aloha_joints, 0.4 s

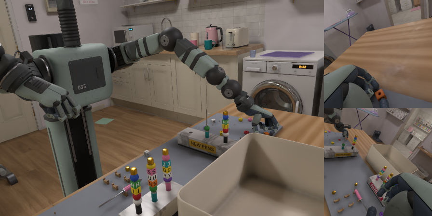R joints 133 70 71 103 65 -28 -62, 471 -274 221, -14 32 -94, 91 42 0, 14, tips 14 21 90, 14 57 92, 5 37 62, -8 34 55. L joints 110 5 -3 63 10 -5 49, 717 297 13, 32 -27 -91, -63 -77 1, 13, tips 14 -21 91, 14 -58 92, 5 -37 63, -8 -34 56. Torso joints 644. Base. Camera 1002 -510 410, -66 68 -32, 74 67 -8
[1.919, 0.085, -0.048, 1.097, 0.177, -0.085, 0.860, 0.16, 0.014, -0.021, 0.091, 0.014, -0.058, 0.092, 0.005, -0.037, 0.063, -0.008, -0.034, 0.056, 2.324, 1.227, 1.240, 1.804, 1.128, -0.482, -1.086, 0.17, 0.014, 0.021, 0.090, 0.014, 0.057, 0.092, 0.005, 0.037, 0.062, -0.008, 0.034, 0.055, 0.644, 0.000, 0.000, 0.000]

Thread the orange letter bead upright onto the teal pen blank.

[1.904, 0.085, -0.046, 1.086, 0.178, -0.080, 0.862, 0.14, 0.014, -0.023, 0.091, 0.014, -0.056, 0.092, 0.005, -0.037, 0.062, -0.008, -0.034, 0.056, 2.324, 1.227, 1.240, 1.805, 1.128, -0.482, -1.086, 0.17, 0.015, 0.021, 0.091, 0.014, 0.057, 0.091, 0.005, 0.037, 0.063, -0.008, 0.034, 0.055, 0.644, 0.000, 0.000, 0.000]
